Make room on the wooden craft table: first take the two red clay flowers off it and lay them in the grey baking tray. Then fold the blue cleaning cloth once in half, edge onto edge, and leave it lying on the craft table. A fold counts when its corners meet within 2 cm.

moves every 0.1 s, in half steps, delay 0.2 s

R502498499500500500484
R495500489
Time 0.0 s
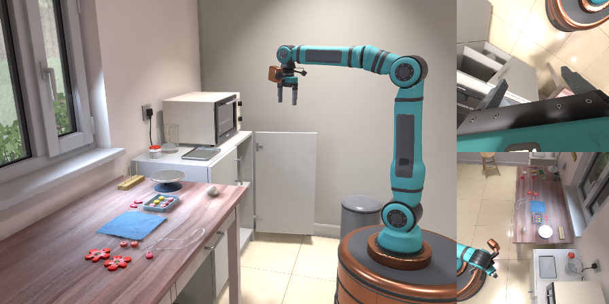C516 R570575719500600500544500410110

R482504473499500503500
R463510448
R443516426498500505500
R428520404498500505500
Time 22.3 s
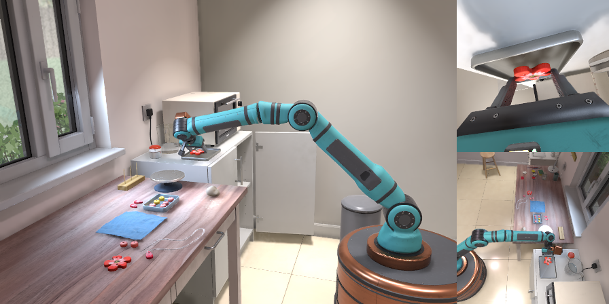C516 R459634727525565572406500533071

R502512499
R502512499
R502512499
R502512499
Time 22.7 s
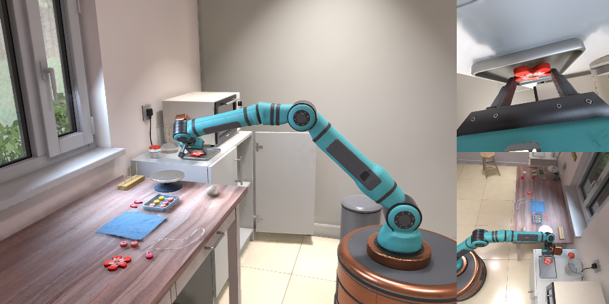C516 R459637727525565572406500533071

R502512499
R504512498
R504512498
R502496499
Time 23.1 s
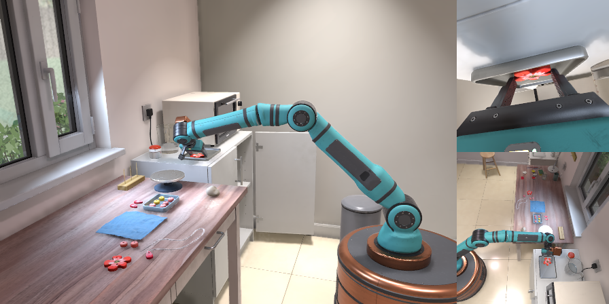C516 R459639727525565572406500533071

hold
hold
hold
hold
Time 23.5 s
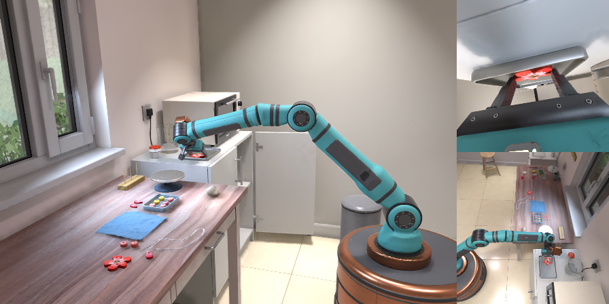C516 R459639726525565572406500533071

hold
R504496500500500500520
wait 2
R502496499
R502486499
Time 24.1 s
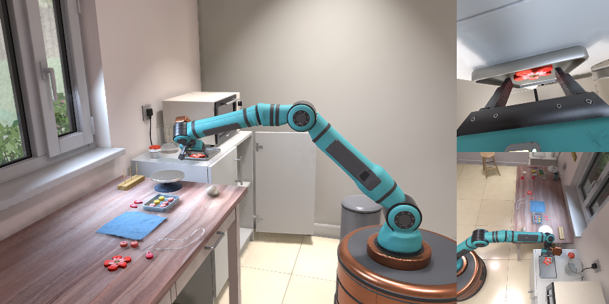C516 R459639727525565571406500533091

R502466499
R502438495
R501408487
R496392465500496500500
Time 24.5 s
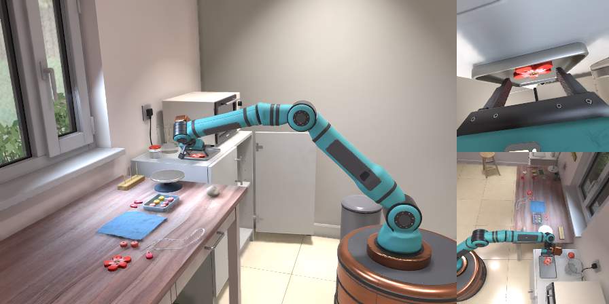C516 R459637727525565572406500533091

R491390437497490499500
R486408404497482499500
R480436378497474497500
R477464360498466494500
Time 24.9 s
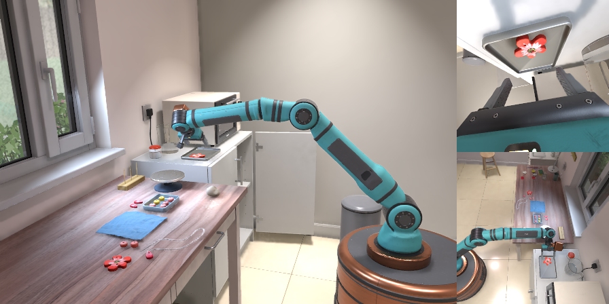C516 R458622721523566572405501530091

R473486351497460493500
R472496349495456493500
R472498349494452492500
R474500353492450492500
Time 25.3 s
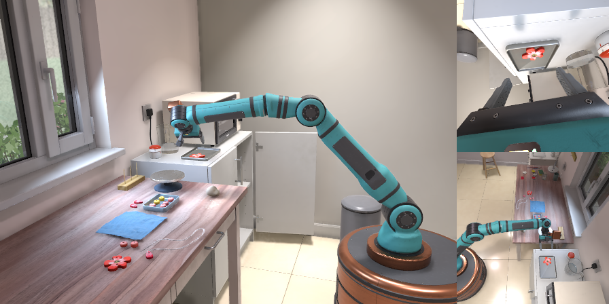C516 R454616701513566574401504513091

R473500357492450492500
R474502364492450492500
R475500367492450492500
R475502372492448492500
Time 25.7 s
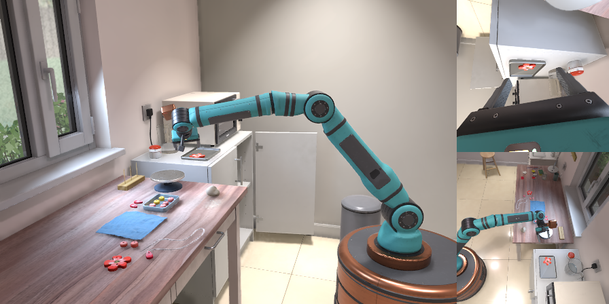C516 R449617678497568573401508487091

R477502375492448492500
R477500375493448494500
R478500379495450493500
R478500379495450493500
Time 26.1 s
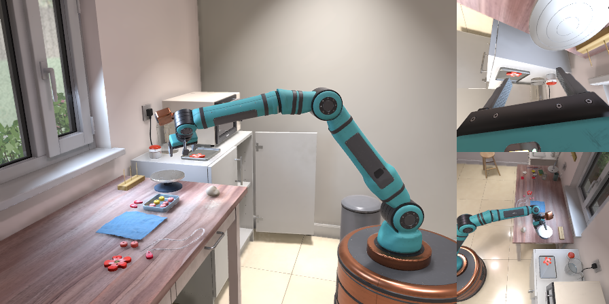C516 R445617659481571567409512461091

R479500381492450492500
R479500381492448492500
R480500383492448492500
R480500383492448492500
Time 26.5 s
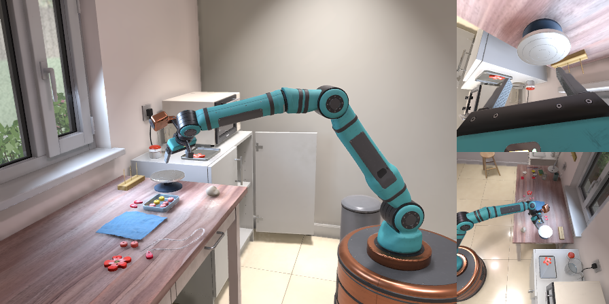C516 R441618641467574559423514438091

R481500382492448492500
R481502382492448492500
R483500381492448492500
R481500382494450492500
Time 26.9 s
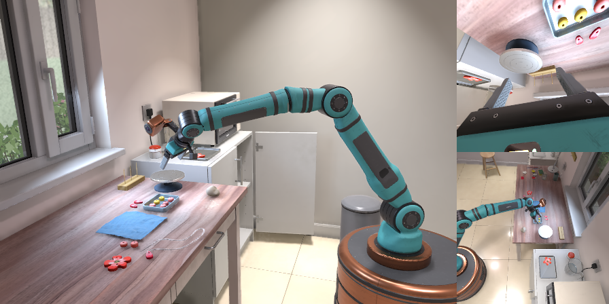C516 R438619623456578545443515419091

R483500381494450492500
R483500380492450492500
R484500379492448492500
R484500377492448492500
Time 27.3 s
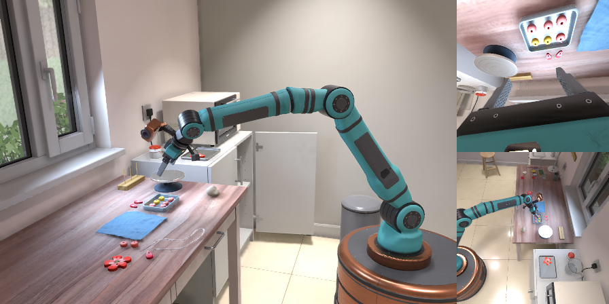C516 R435619605450581531467515407091

R485502374492448492500
R482502373492450492500
R484502372492450492500
R484500368494448492500
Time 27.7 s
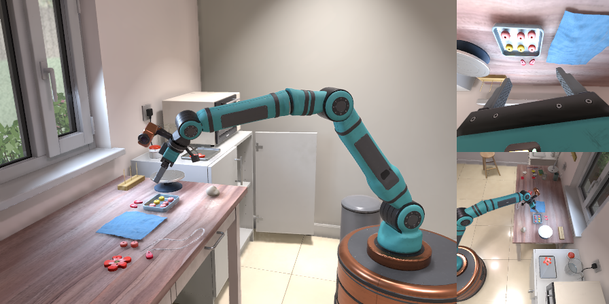C516 R432620586447584514494513401091

R485502364494448492500
R485502359494448492500
R484502353492448492500
R483504349492450492500
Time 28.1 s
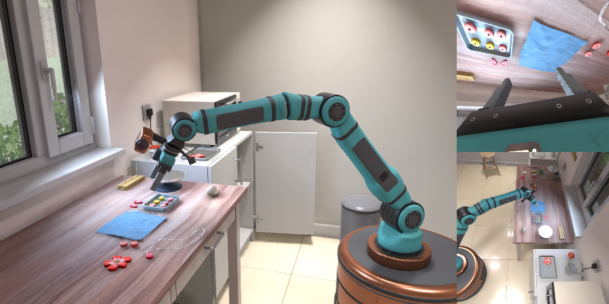C516 R429621566450586498521510403091

R483508345492452492500
R482516343492454492500
R483526345494456492500
R484536346495462493500
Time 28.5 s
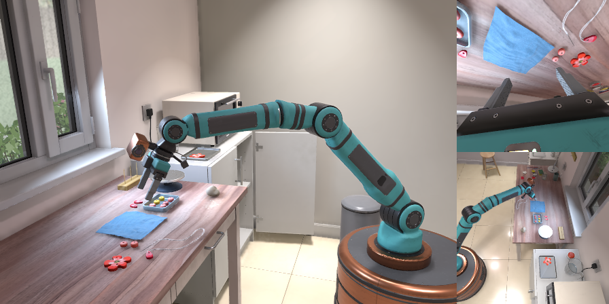C516 R426622543456588482546505411091

R484546351496470495500
R485552359497480497500
R486556372
R486554389
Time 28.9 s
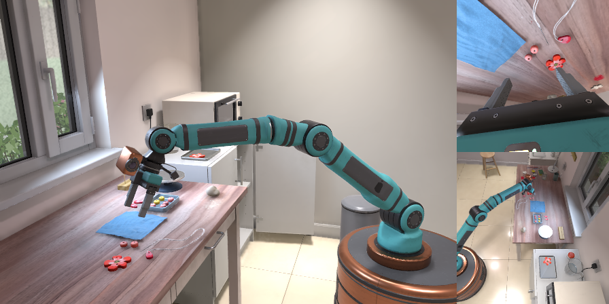C516 R423627520464589473562501422091

R489552405
R491544426
R494536444
R498524464
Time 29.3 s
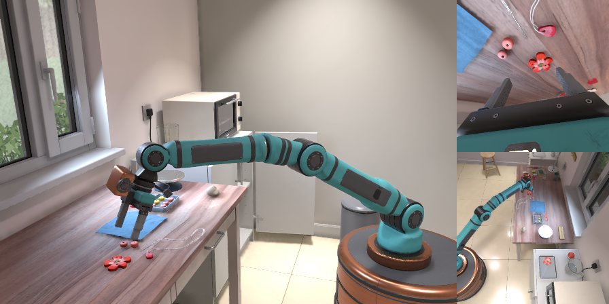C516 R421636503465589471565501424091

R499512481
hold
hold
hold
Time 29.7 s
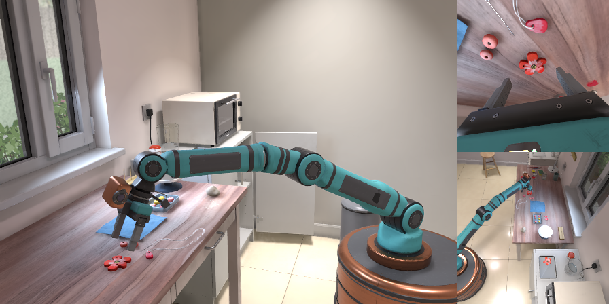C516 R420640497465589471565501424091

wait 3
R503498503
hold
hold
R503498503
hold
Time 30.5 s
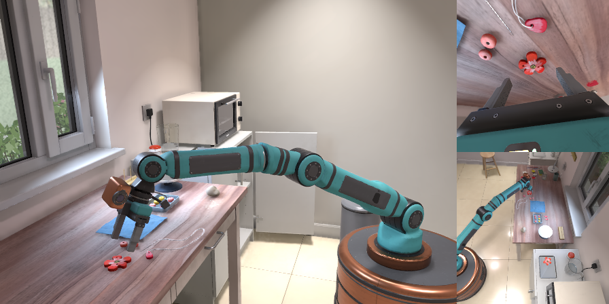C516 R420641497465589471565500424091

hold
hold
R498506496
R493518494498498501500
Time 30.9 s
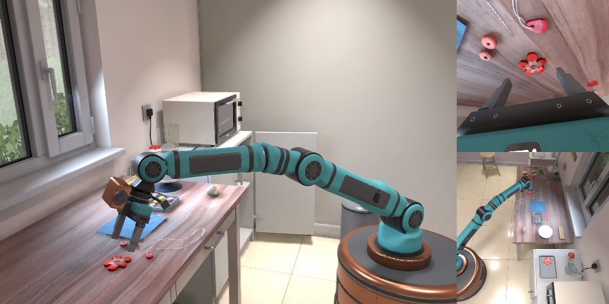C516 R420641497465589471565500424091

R488532488
R486540486496498502500
R488540486
R491538489499500503500
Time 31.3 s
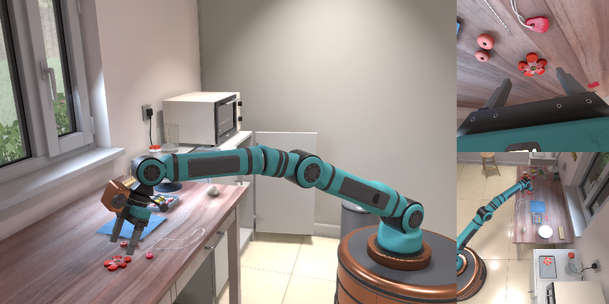C516 R418644496465589470565500424091

R494530492
R496526495
R497522497
R499516498
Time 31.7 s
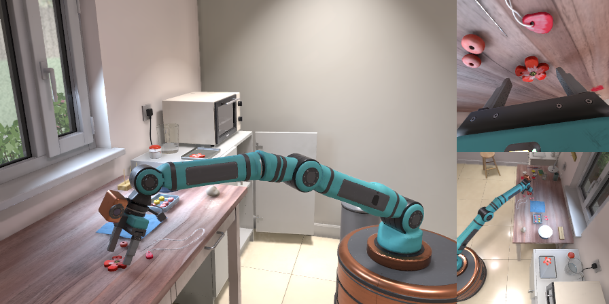C516 R416650494464588469566500425091

R502510499
hold
hold
hold
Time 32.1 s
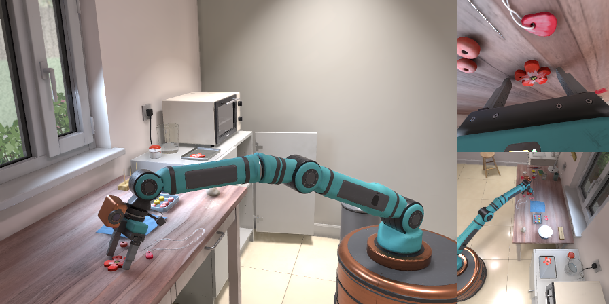C516 R416653493464588469566500424091

R503498501500500500496
hold
R501496502500500500496
hold
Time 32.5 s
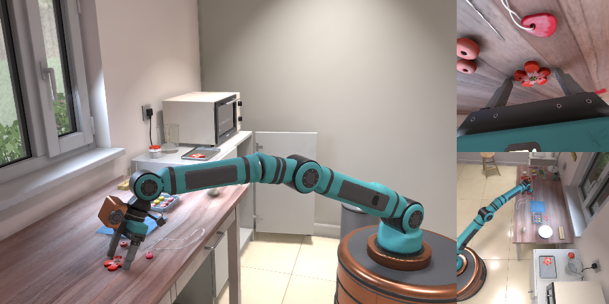C516 R416653493464588469566500424087

R503496501500500500496
hold
R503498501500500500496
hold
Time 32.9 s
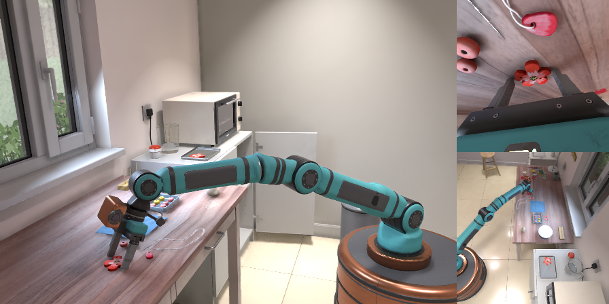C516 R416653493464588469566500424079

R503498501500500500496
hold
R503496501500500500496
R503496501
